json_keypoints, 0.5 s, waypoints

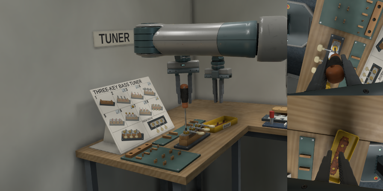R 476 -414 127, 0 0 -100, -99 14 0, 18. L 526 -59 199, -1 0 -100, 96 30 -1, 33. Base. Camera 67 1153 475, 47 -86 -19, -88 -46 -6
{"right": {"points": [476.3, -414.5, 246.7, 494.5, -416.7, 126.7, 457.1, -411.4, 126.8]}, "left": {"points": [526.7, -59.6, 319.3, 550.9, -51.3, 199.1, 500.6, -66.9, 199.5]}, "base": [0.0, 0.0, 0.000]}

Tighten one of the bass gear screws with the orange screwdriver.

{"right": {"points": [475.4, -414.4, 247.2, 493.7, -416.6, 127.2, 456.3, -411.3, 127.3]}, "left": {"points": [527.4, -58.7, 323.4, 529.4, -37.1, 203.5, 524.7, -79.7, 203.4]}, "base": [0.1, -0.1, 0.000]}
